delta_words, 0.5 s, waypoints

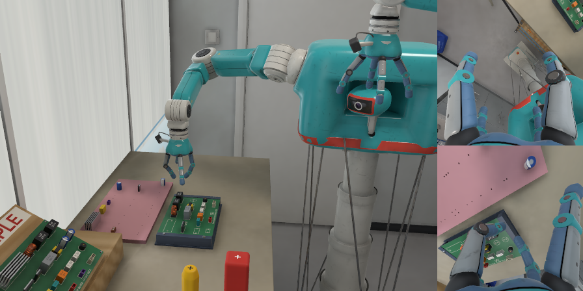R -118 568 1225, 1 100 -6, 99 0 17, 23, tips 0 -18 123, 96 0 109, 0 18 124, -96 0 109. L 349 208 906, 0 100 0, -98 0 19, 126, tips 0 73 123, 73 0 123, 0 -73 123, -73 0 123. Base. Camera 1512, 1 35 94, 100 -2 0

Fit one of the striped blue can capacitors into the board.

R left 66 down 28 away 82 tipaway 3 ccw 14 tipleft 1 close 1t500500500i500500500m500500500r500500500 L near 1 B500500500
